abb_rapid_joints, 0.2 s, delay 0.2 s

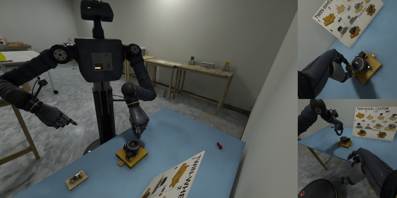R joints 1 63 -10 119 98 -58 4, 395 -214 146, -31 53 -79, 87 50 0, 45, tips 15 5 124, 15 88 125, 6 43 74, -10 40 66, -21 39 59. L joints 37 12 -42 101 5 -97 49, 570 72 108, 0 1 -100, -99 -15 -1, 11, tips 15 -29 124, 15 -65 125, 7 -45 62, -10 -43 56, -22 -42 51. Torso joints 738. Base. Camera 1045 -106 549, -81 40 -44, 42 91 5
T_ROB_R: MoveAbsJ [1.4,63.1,-9.6,118.7,98.1,-58.1,4.4], vmax, fine, tool0;
T_ROB_R: g_MoveTo 45.1;
T_ROB_R: Set_thumb [15.2,5.3,124.5];
T_ROB_R: Set_index [15.1,87.5,125.4];
T_ROB_R: Set_middle [6.4,43.2,73.9];
T_ROB_R: Set_ring [-9.8,40.2,66.0];
T_ROB_R: Set_little [-21.5,38.7,59.1];
T_ROB_L: MoveAbsJ [37.0,11.6,-41.7,100.8,4.5,-96.9,48.9], vmax, fine, tool0;
T_ROB_L: g_MoveTo 11.0;
T_ROB_L: Set_thumb [15.3,-29.1,123.8];
T_ROB_L: Set_index [14.9,-65.2,125.0];
T_ROB_L: Set_middle [6.6,-45.0,62.2];
T_ROB_L: Set_ring [-10.1,-43.2,55.6];
T_ROB_L: Set_little [-22.0,-41.5,50.8];
Set_torso [737.9];
Set_base [0.0,0.0,0.0];

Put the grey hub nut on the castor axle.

T_ROB_R: MoveAbsJ [1.5,63.1,-9.6,118.8,98.1,-58.2,4.5], vmax, fine, tool0;
T_ROB_R: Set_thumb [15.1,5.4,124.5];
T_ROB_R: Set_index [15.1,87.7,125.4];
T_ROB_R: Set_middle [6.4,43.7,73.3];
T_ROB_R: Set_ring [-9.8,40.3,65.8];
T_ROB_R: Set_little [-21.0,38.7,58.8];
T_ROB_L: MoveAbsJ [40.7,9.6,-46.1,93.9,5.4,-93.1,52.8], vmax, fine, tool0;
T_ROB_L: g_MoveTo 0.0;
T_ROB_L: Set_thumb [15.3,-37.0,121.6];
T_ROB_L: Set_index [16.0,-57.1,123.0];
T_ROB_L: Set_middle [6.6,-45.0,62.1];
T_ROB_L: Set_ring [-10.2,-43.5,55.5];
T_ROB_L: Set_little [-21.6,-41.5,50.7];
